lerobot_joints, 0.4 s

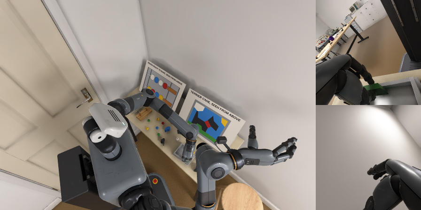R joints 33 24 -10 137 -14 -83 105, 559 -206 674, 89 44 -13, 46 -86 23, 96, tips 17 -13 122, 29 106 123, 6 107 125, -18 107 121. L joints 47 40 -76 94 103 -59 -84, 392 26 50, -5 -8 -100, 64 76 -9, 2, tips 16 -33 123, 25 -59 125, 6 -45 63, -14 -43 56. Torso joints 759. Base. Camera 157 -317 1249, 17 56 -81, 91 -40 -9
{"right_j1.pos": 33.2, "right_j2.pos": 24.2, "right_j3.pos": -9.9, "right_j4.pos": 137.3, "right_j5.pos": -14.0, "right_j6.pos": -83.2, "right_j7.pos": 105.1, "right_grip.pos": 100, "right_thumb_x.pos": 16.8, "right_thumb_y.pos": -12.7, "right_thumb_z.pos": 121.9, "right_index_x.pos": 29.1, "right_index_y.pos": 106.0, "right_index_z.pos": 123.5, "right_middle_x.pos": 5.6, "right_middle_y.pos": 107.0, "right_middle_z.pos": 124.6, "right_ring_x.pos": -18.0, "right_ring_y.pos": 106.8, "right_ring_z.pos": 121.1, "left_j1.pos": 46.9, "left_j2.pos": 40.1, "left_j3.pos": -76.3, "left_j4.pos": 93.7, "left_j5.pos": 102.6, "left_j6.pos": -59.1, "left_j7.pos": -84.3, "left_grip.pos": 2, "left_thumb_x.pos": 16.4, "left_thumb_y.pos": -33.1, "left_thumb_z.pos": 123.2, "left_index_x.pos": 24.6, "left_index_y.pos": -59.0, "left_index_z.pos": 124.8, "left_middle_x.pos": 5.6, "left_middle_y.pos": -44.9, "left_middle_z.pos": 63.0, "left_ring_x.pos": -13.6, "left_ring_y.pos": -42.7, "left_ring_z.pos": 56.0, "t1.pos": 759.2, "forward.pos": 0.0, "left.pos": 0.0, "turn_left.pos": 0.0}

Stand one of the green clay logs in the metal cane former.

{"right_j1.pos": 33.2, "right_j2.pos": 24.2, "right_j3.pos": -9.9, "right_j4.pos": 137.3, "right_j5.pos": -14.0, "right_j6.pos": -83.2, "right_j7.pos": 105.1, "right_grip.pos": 100, "right_thumb_x.pos": 16.8, "right_thumb_y.pos": -12.7, "right_thumb_z.pos": 121.9, "right_index_x.pos": 29.1, "right_index_y.pos": 105.9, "right_index_z.pos": 123.5, "right_middle_x.pos": 5.6, "right_middle_y.pos": 107.0, "right_middle_z.pos": 124.6, "right_ring_x.pos": -18.0, "right_ring_y.pos": 106.8, "right_ring_z.pos": 121.1, "left_j1.pos": 46.9, "left_j2.pos": 40.0, "left_j3.pos": -76.3, "left_j4.pos": 93.6, "left_j5.pos": 102.6, "left_j6.pos": -59.1, "left_j7.pos": -84.2, "left_grip.pos": 13, "left_thumb_x.pos": 16.9, "left_thumb_y.pos": -26.9, "left_thumb_z.pos": 123.2, "left_index_x.pos": 25.1, "left_index_y.pos": -65.0, "left_index_z.pos": 124.7, "left_middle_x.pos": 5.6, "left_middle_y.pos": -44.4, "left_middle_z.pos": 68.6, "left_ring_x.pos": -13.6, "left_ring_y.pos": -41.7, "left_ring_z.pos": 61.5, "t1.pos": 759.2, "forward.pos": 0.0, "left.pos": 0.0, "turn_left.pos": 0.0}
